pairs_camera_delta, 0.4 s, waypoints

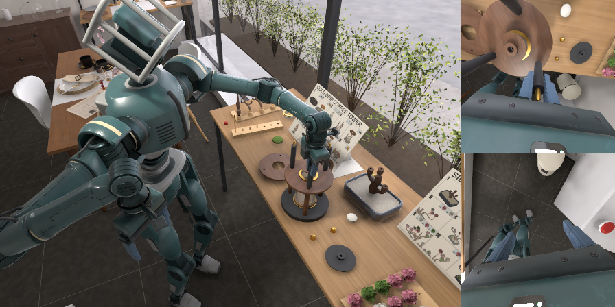R -192 204 734, 7 75 65, -51 59 -63, 97. L 289 59 1084, 7 75 66, 28 62 -73, 19. Base. Camera 1053, -7 -75 -66

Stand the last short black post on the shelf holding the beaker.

L: position x=+1 y=+7 z=+6 rotation rx=+0.0 ry=+0.1 rz=-0.1 grip=-10 | base forward=+0 left=+0 turn_left=+0.0
